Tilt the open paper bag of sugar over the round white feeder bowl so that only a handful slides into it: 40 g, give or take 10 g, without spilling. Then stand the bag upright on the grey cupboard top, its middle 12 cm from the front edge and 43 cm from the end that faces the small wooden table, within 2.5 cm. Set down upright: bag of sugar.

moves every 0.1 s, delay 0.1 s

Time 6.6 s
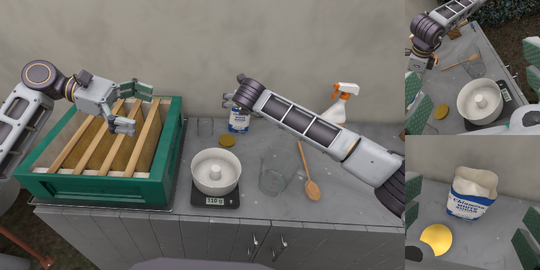C544 R539615418511564576599499486112e603587303 L464576353596528489486512402112e377605275

R501505501
R502512504
R504523508
R504530511e492502503
R505536512e491499505
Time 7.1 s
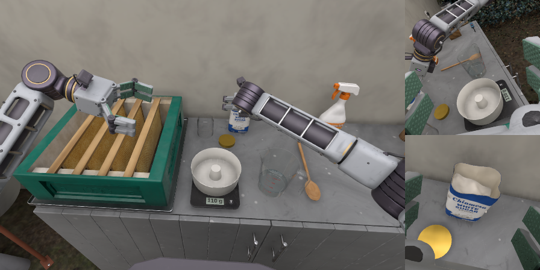C544 R540622421511564576599499486112e601589303 L464576353596528489486512402112e377606275

R506536514e487502505
R506536516e483504506
R504533517e481499508
R505524517e480498509
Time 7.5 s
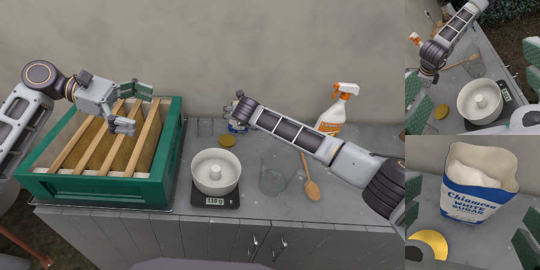C544 R541638428511564576599499486112e595589305 L464576353595528489486512402112e377606275

R504516515e480499508
R503512512e482497507
R502509509e484494508
R502503505
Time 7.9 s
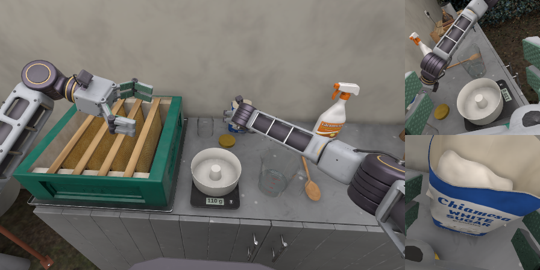C544 R542646434511564576599499486112e591588307 L464576353596528489486512402112e377605275

hold
hold
hold
hold
R500499499500500500460
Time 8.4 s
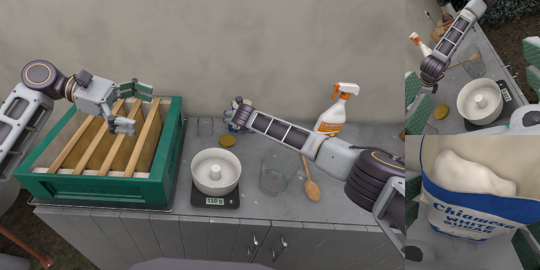C544 R543647436511564576599500486112e589587308 L464576353596528489486512402112e377605275

R500499499500500500460
R501498499500500500460
R501498498500500500460
R501498498500500500490
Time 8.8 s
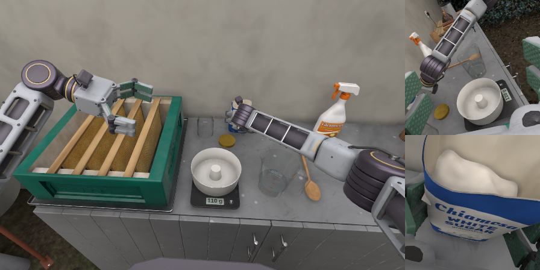C544 R543647436511564576599499486088e589587308 L464576353596528489486512402112e377605275

R502499499500500500490
R502500499500500500490
R501499499500500500490
R501499499500500500490
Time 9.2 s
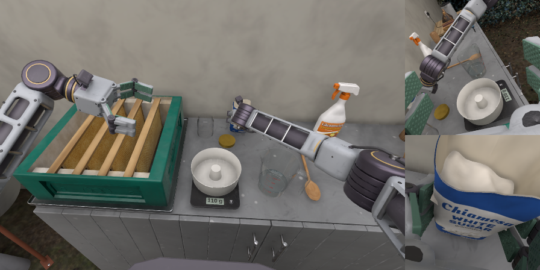C544 R543647436511564576599499486081e589587308 L464576353596528489486512402112e377605275

R501500499500500501490
R501499499500500501490
R501500498500500500490
R501496498500500500490
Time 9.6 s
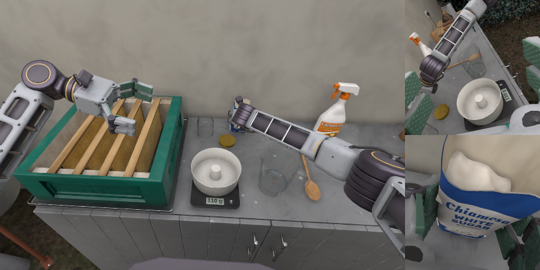C544 R543647436511564576599500486073e589587308 L464576353596528489486512402112e377605275

R501491497500500500490
R500481496
R499473495
R498465489499499502500
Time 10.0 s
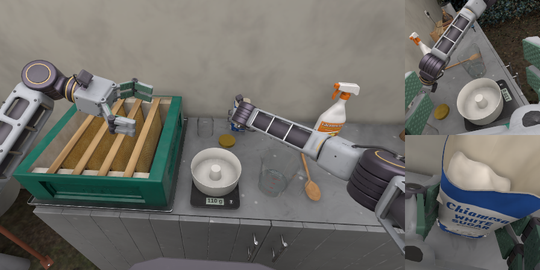C544 R542644435511564576599500486072e591586308 L464576353596528489486512402112e377605275

R493460480496497504500
R489458471493496506500
R484461463490494508500
R481467458488493509500
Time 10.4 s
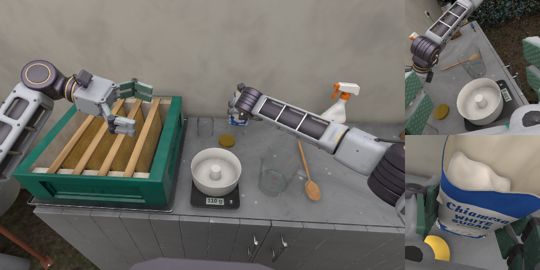C544 R539627425503570571599505490072e603579306 L464576353596528489486512402112e376605275

R480472455487492510500e518489494
R479477453486492511500e516490494
R479482453485492512500e514495493
R479488452485491512500e511501493
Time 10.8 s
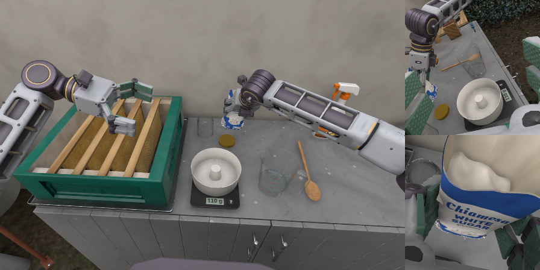C544 R530616407485581557598519499072e611576302 L464576353596528489486512402112e377606275

R479493453486491511500
R479496452486491511500
R479499452485492512500
R480500452485492512500
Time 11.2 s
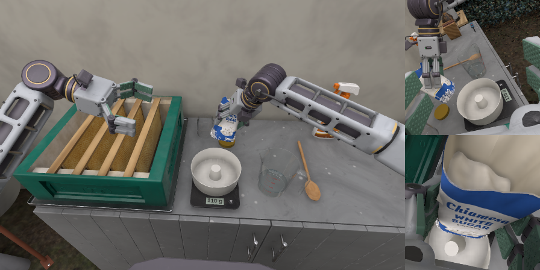C544 R522614389468586539594532506072e615577299 L464576353596528489486512402112e377605275

R480501453486491511500
R480501455486491511500
R481501457487492511500
R485501464489494509500
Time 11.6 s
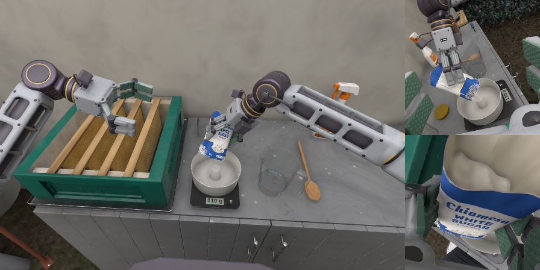C544 R514615370451586516587548509072e618582295 L464576353596528489486512402112e377605275

R490500474492496506500
R494499485495497504500
hold
R500499498
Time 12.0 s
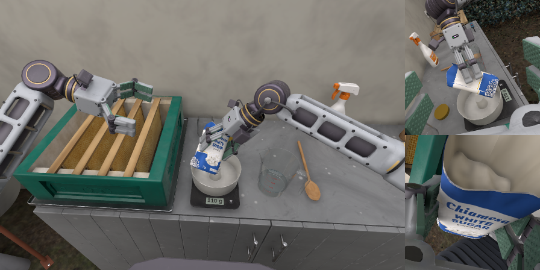C544 R509615359443582503582557509072e619585293 L464576353596528489486512402112e377605275

hold
hold
hold
hold
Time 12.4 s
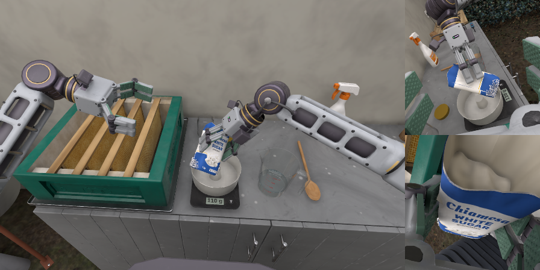C544 R509615359442582502581557509072e619585293 L464576353596528489486512402112e377605275

hold
hold
hold
hold
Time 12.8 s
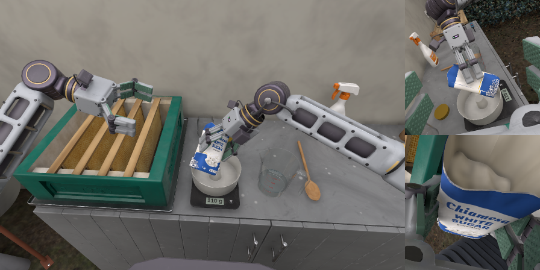C544 R509615359442582502581557509072e619585293 L464576353596528489486512402112e377605275

hold
R500498498
hold
hold
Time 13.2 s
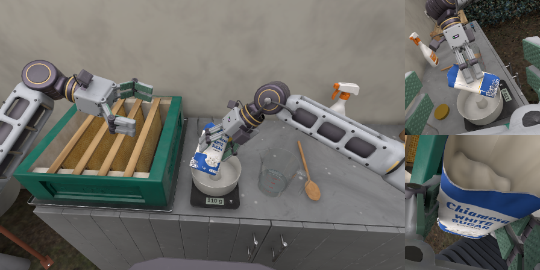C544 R509615359442582502581557508072e619585293 L464576353596528489486512402112e377605275

R501499499498500501500
R501500498496500502500
R500503497492500504500
R499506496488500506500
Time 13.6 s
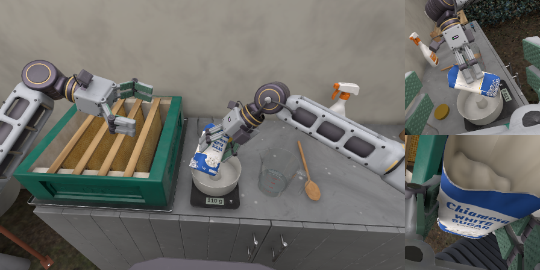C544 R509616358441581499580559506072e618585293 L464576353595528489486512402112e377605275

R500509496485500507500
R500510497483500508500
R500511498483500508500
R501513498482500508500
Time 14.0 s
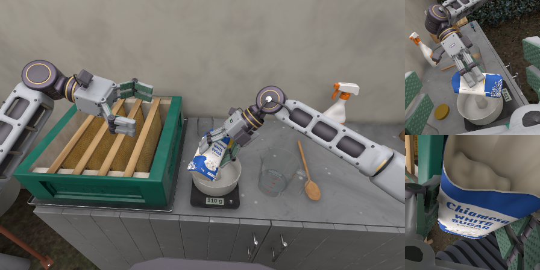C544 R508620357433571481574567492072e615590293 L464576353595528489486512402112e377605275

R501512499482500508500
R502510502483501508500
R503504504483501508500
R504499506483500508500
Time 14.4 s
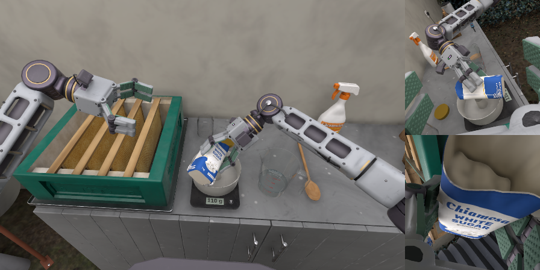C544 R509625358425556465566571473072e610595294 L464576353595528489486512402112e377605275

R504495506485500507500
R503493505487500505500
R503493504490500504500
R502494503492500504500
